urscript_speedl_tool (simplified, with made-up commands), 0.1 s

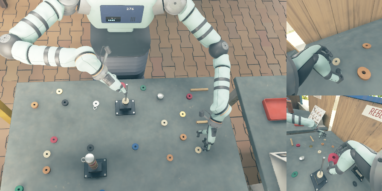R -2 872 454, 38 88 27, 58 0 -81, 16, tips 14 19 91, 14 58 92, 5 38 52. L 376 1103 290, -45 88 -12, -26 0 97, 29, tips 13 -11 91, 13 -68 91, 5 -36 62. Base. Camera 1142, 9 90 43, 100 -10 0

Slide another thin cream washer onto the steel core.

right: speedl(in_tool([0.041, -0.003, 0.026, 0.00, 0.00, 0.00]), a=5)
right: rq_move(251)
right: set_thumb([0.000, 0.000, 0.000])
right: set_index([0.000, 0.000, 0.000])
right: set_middle([0.000, 0.000, 0.000])
left: speedl(in_tool([-0.008, -0.083, 0.061, 0.00, 0.00, 0.00]), a=5)
left: rq_move(168)
left: set_thumb([0.005, -0.020, 0.004])
left: set_index([0.000, 0.014, 0.001])
left: set_middle([0.000, 0.000, 0.000])
set_base([0.000, 0.000, 0.00])
